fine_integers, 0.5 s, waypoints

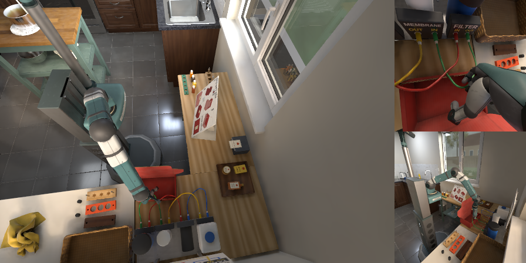R 329 -454 877, 42 47 -78, -62 -48 -62, 34, tips 15 13 110, 15 80 110, 6 44 74. Base. Camera 512 -613 2037, 8 44 -89, 100 -6 6
32919,-45405,87654,-22521,10481,-2521,3383,1521,1315,10964,1538,8021,11004,591,4376,7396,0,0,0

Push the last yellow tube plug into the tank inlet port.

32929,-45434,84274,-22534,10509,-2512,3438,1576,1227,10918,1536,8059,10992,588,4377,7408,-3,0,1
